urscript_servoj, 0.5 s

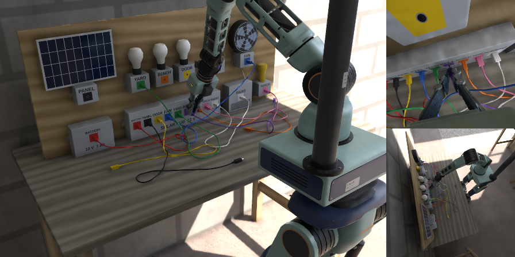R joints -23 46 -29 106 87 16 -74, 649 2 82, 49 -1 -87, -2 -100 0, 11. Torso joints 406. Base. Camera -566 803 684, 75 -50 -43, -56 -83 -3
servoj([-0.3953, 0.8053, -0.4980, 1.8477, 1.5210, 0.2810, -1.2904])
rq_move(235)
set_torso([0.406])
set_base([0.000, 0.000, 0.0000])

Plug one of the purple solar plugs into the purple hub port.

servoj([-0.4139, 0.8727, -0.5515, 1.7387, 1.3767, 0.3424, -1.1036])
rq_move(255)
